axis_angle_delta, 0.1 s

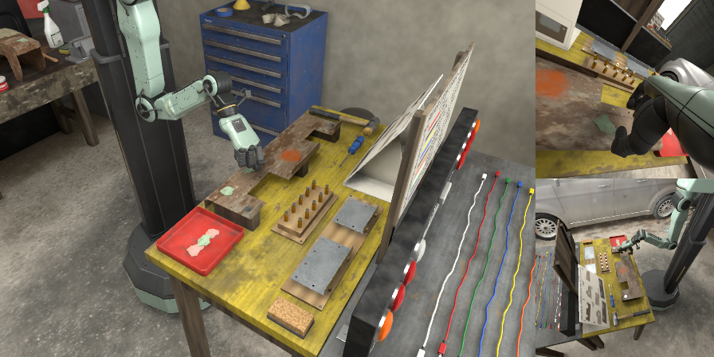R 450 107 899, 0 0 -100, 100 -3 0, 28, tips 22 24 129, 22 90 131, 8 53 90, -13 48 79. Base. Camera 1271 -412 1628, -63 46 -63, 59 80 -1

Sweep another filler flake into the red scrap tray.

position: -0.6 0.8 -0.7; rotation: 0.00 0.00 -1.00 9.0; gripper: 2.8; thumb: 0.0 0.0 0.0; index: 0.0 0.0 0.0; middle: 0.0 0.0 0.0; ring: 0.0 0.0 0.0
base: 0.0 0.0 0.0
